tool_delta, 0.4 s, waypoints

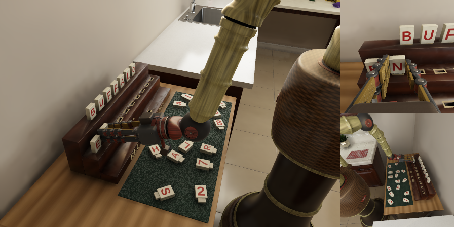R -160 521 597, -90 34 28, 29 0 96, 33. Camera 645, 3 60 80, 100 -5 0

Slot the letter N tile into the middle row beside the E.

R494500502500500500490
